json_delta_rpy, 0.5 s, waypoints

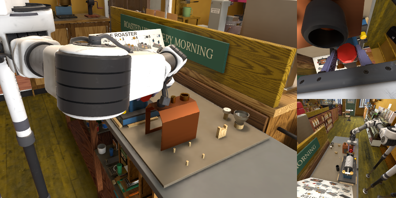R 562 97 141, -18 61 -77, -96 -29 0, 51. Base. Camera 395 -601 494, 22 86 -46, 97 -23 2

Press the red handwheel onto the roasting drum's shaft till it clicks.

{"arm": {"position": {"x": 0.3, "y": -2.5, "z": 0.3}, "rotation": {"roll": 0.2, "pitch": 0.0, "yaw": -0.2}, "grip": 0.59}, "base": {"forward": -0.4, "left": 0.0, "turn_left": 0.0}}
